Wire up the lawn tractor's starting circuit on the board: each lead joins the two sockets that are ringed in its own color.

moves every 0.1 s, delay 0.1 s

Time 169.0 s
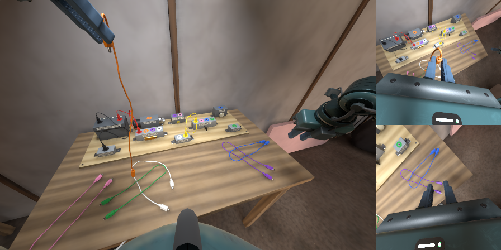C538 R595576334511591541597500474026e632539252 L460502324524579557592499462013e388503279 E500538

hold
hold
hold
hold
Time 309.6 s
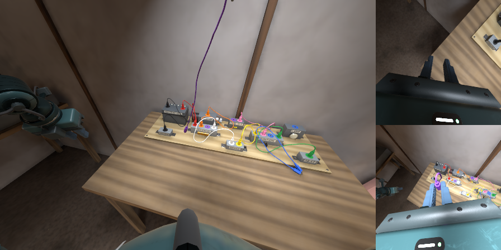C538 R518484330470564571592500538013e595493285 L404574334489590542596499526026e366530251 E500538

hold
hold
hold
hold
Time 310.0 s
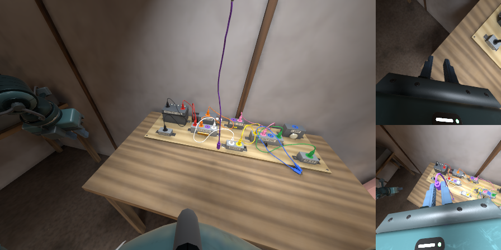C538 R518484330470564571592500538013e595493285 L404574334489590542596499526026e366530251 E500538

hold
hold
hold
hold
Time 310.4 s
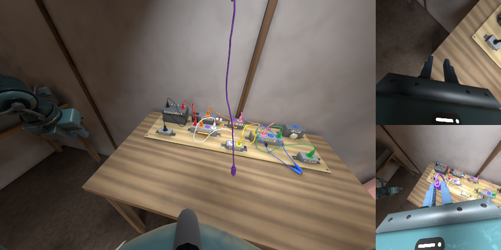C538 R518484330470564571592500538013e595493285 L404574334489590542596499526026e366530251 E500538

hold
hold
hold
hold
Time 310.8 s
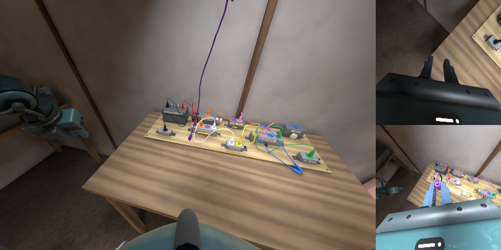C538 R518484330470564571592500538013e595493285 L404574334489590542596499526026e366530251 E500538

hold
R495512498500501500500
R488525495500502500500
R482538493500503500500
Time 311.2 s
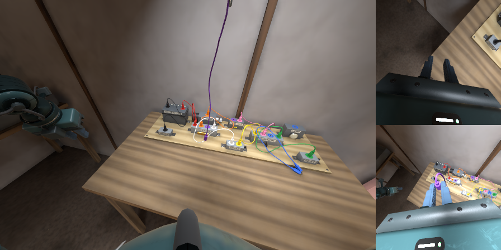C538 R517487329471564571593500537013e595493286 L404574334489590542596500526026e366530251 E500538

R479545491500503500500
R480550492500503500500
R483552494500503500500
R488554497499503500500
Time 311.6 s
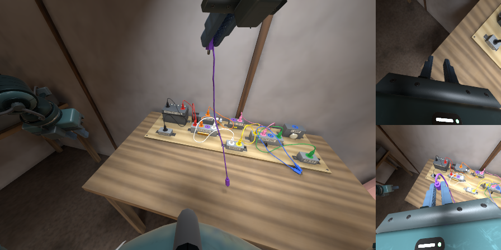C538 R509507326474563573594500533013e594496289 L404574334489590542596499526026e366530251 E500538

R493554501500503500500e497512510
R500554506500504500500
R505553509500504500500
R510552514500504500500
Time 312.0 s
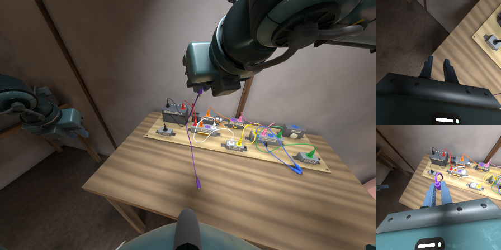C538 R506530327478563574596500528013e592502294 L404574334489590542596499526026e366530251 E500538

R514549518500503500500
R518544525500503500500
R522538531500504500500
R526531537500504499500
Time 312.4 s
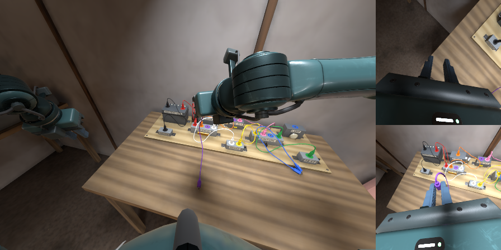C538 R513550336482563575597500523013e597513297 L404574334489590542597499526026e366530251 E500538

R528524540500503500500
R530519543500503500500
R531517544501504500500e513513492
R531516544501504500500
